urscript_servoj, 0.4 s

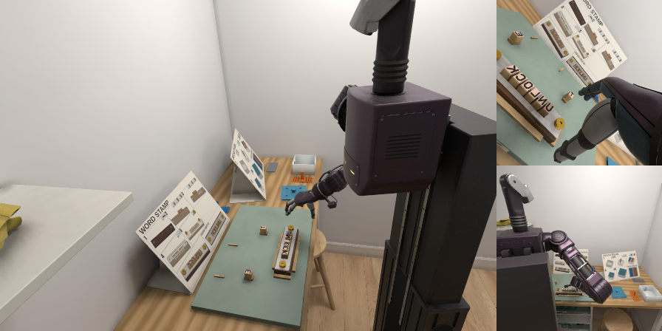R joints -57 31 0 128 -32 -36 60, 205 -282 149, 17 -15 -97, 97 -16 19, 81, tips 12 -10 103, 20 89 104, 5 90 105, -8 34 56, -18 33 48. Torso joints 888. Base. Camera 324 617 835, 6 -89 -45, -99 -1 -11
servoj([-1.0032, 0.5333, 0.0053, 2.2255, -0.5537, -0.6244, 1.0453])
rq_move(0)
set_thumb([0.012, -0.010, 0.103])
set_index([0.020, 0.089, 0.104])
set_middle([0.005, 0.090, 0.105])
set_ring([-0.008, 0.034, 0.056])
set_little([-0.018, 0.033, 0.048])
set_torso([0.888])
set_base([0.000, 0.000, 0.0000])

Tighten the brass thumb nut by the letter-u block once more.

servoj([-1.1004, 0.3506, 0.0392, 2.2908, -0.7940, -0.5281, 1.0434])
set_middle([0.004, 0.090, 0.105])
set_little([-0.018, 0.033, 0.049])
